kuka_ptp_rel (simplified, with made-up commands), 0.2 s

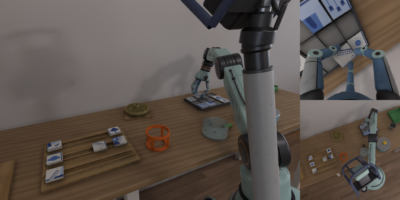R joints 55 42 47 27 93 -61, 437 -435 830, 13 30 -95, 99 6 15, 44, tips 0 -35 146, 17 10 142, -30 19 146. Torso joints 27. Base. Camera -61 614 1260, 60 -70 -39, -76 -64 -2

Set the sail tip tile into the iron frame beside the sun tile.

PTP_REL {A1 -0.09, A2 -0.18, A3 1.13, A4 -0.02, A5 -0.88, A6 -0.36}
GRIP(29.3)
